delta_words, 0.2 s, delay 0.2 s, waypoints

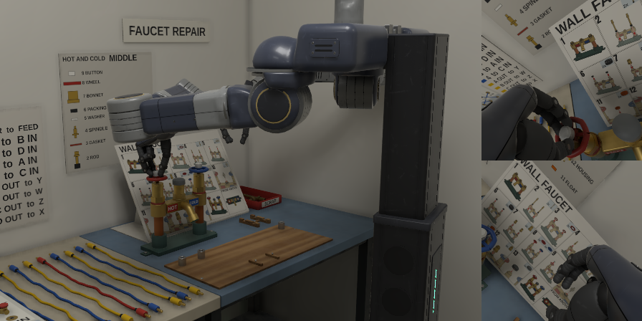R -15 288 1710, 0 100 0, -88 0 48, 30, tips 15 24 124, 24 69 125, 7 69 125, -10 40 66, -22 39 60. L -226 337 1488, 0 100 0, 88 0 -47, 11, tips 14 -34 124, 24 -60 125, 6 -58 125, -10 -43 56, -22 -42 51. Base. Camera 1380, 0 20 98, 100 0 0

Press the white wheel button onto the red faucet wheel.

R right 0 open 1t500500500i500499500m500500500r500500500l501500499 L up 1 cw 1 close 11t501496499i500502499m500502499r500500500l500500500
